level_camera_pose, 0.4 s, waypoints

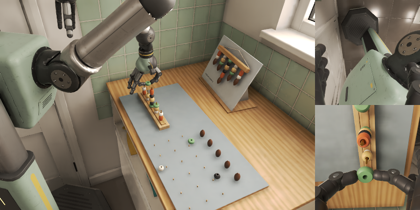R -41 605 899, 1 100 1, -92 2 -40, 20, tips 0 -23 129, 23 82 144, 0 15 130, -23 78 145. L -309 317 817, -7 98 -21, 38 -17 -91, 126, tips 0 76 145, 23 -74 147, 0 -74 147, -23 -74 147. Camera 728, 1 63 78, 100 -1 0
R490651475501600501408502460020t500500500i500500500m500500500r500500500 L423579454493598479538483409126t500500500i500500500m500500500r500500500

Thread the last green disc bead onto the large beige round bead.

R489652475501600501408501460005t500504499m500494497 L423579455493598479538483409126
